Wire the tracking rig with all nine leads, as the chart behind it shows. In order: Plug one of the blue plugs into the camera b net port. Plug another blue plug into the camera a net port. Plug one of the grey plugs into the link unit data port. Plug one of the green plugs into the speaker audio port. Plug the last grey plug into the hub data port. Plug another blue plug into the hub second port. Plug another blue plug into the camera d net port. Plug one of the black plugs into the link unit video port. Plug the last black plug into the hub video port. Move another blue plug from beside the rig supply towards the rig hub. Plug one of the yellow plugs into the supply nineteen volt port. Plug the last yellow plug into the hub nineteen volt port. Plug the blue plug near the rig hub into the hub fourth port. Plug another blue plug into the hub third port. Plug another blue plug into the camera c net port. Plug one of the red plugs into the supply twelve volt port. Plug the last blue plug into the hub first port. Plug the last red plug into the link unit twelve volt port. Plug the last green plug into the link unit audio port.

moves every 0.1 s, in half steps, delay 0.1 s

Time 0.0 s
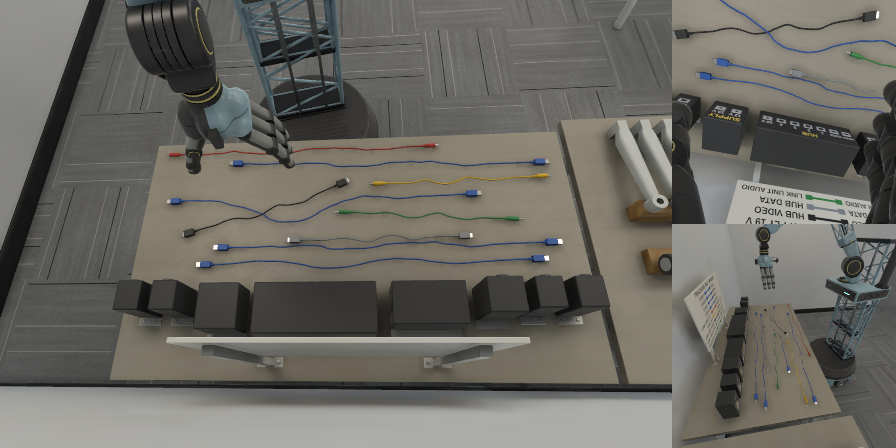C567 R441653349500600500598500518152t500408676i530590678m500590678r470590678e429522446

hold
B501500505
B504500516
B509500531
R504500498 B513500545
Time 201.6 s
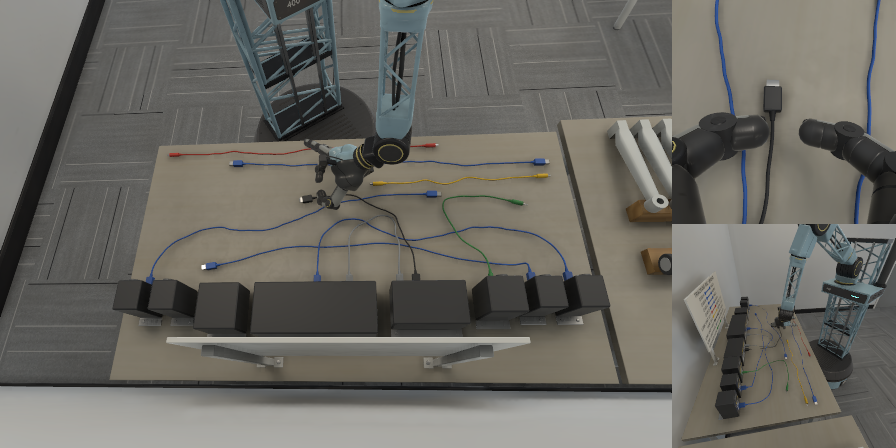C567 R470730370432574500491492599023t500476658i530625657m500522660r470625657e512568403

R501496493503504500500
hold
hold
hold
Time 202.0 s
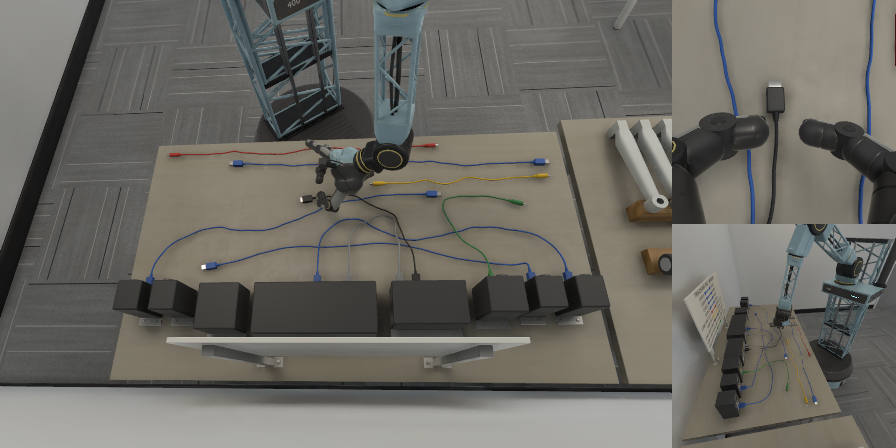C567 R470729370432574502493490599023t500476658i530625657m500522660r470625657e510568402

R494506500
R489516498
R479528497
R474536496497502500500
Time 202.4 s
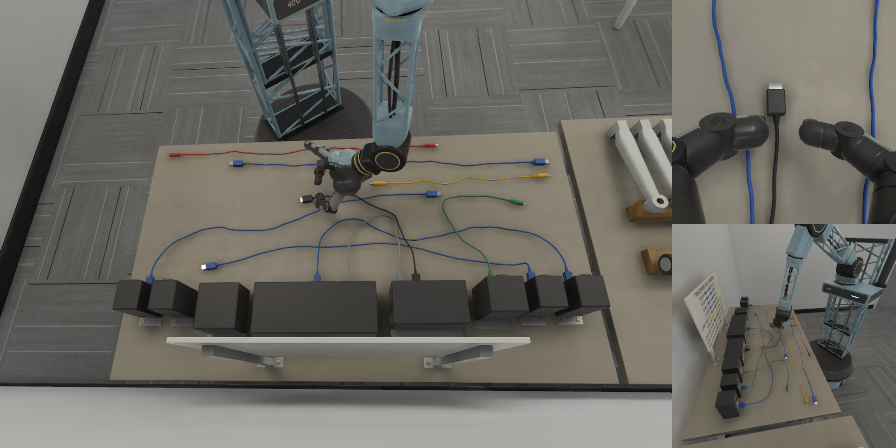C567 R469732369432574502493490599023t500476658i530625657m500522660r470625657e510569401

R480538498
R489534501500500500500
R494524500
R497516500
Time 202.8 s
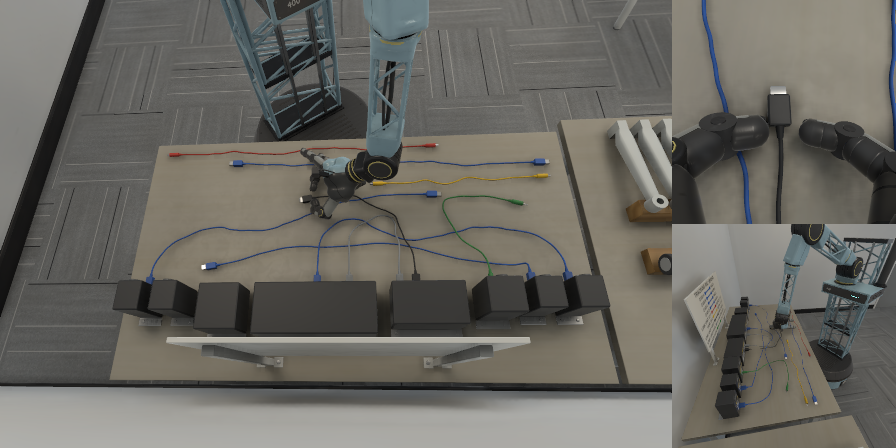C567 R465740369432573502494491599023t500476658i530625657m500522660r470625657e511576397

Rr500502498
R500506500t500501500m500498500r500499501
Rt500504501m500495500
Rt500504501
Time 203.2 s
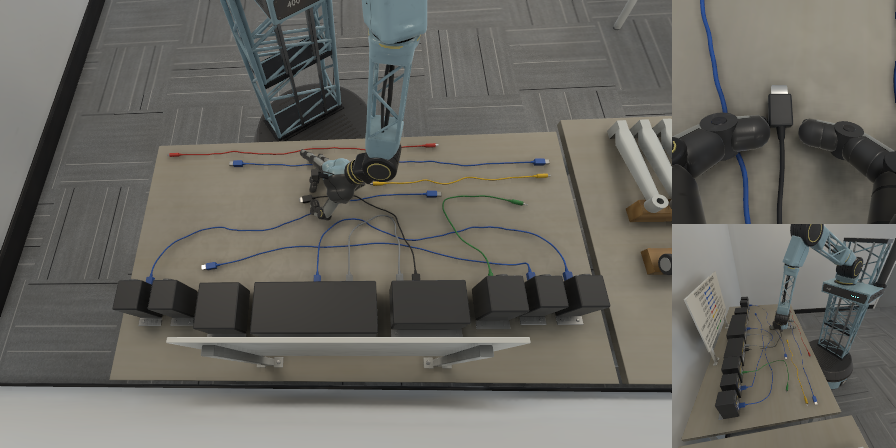C567 R464740369432574502494491599021t500477657i530625657m500521660r470626655e511578396

Rt500504501m500495500
Rt500504500m500495500
Rm500495500
Rt500502499i500499501m500496498
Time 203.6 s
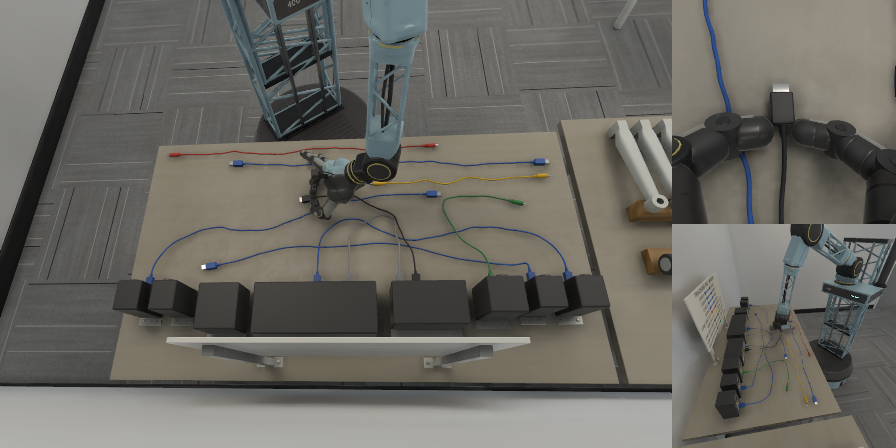C567 R465740369432574502493491599013t500480658i530625657m500516661r470627655e511578396

Rt500503498i500496504m500494496r500496504
Rt500504498i500493506m500492496r500494505
R501504501t500505498m500492496r500493506
Rm500491496r500493507
Rt500506497i500496503m500491495r500493506
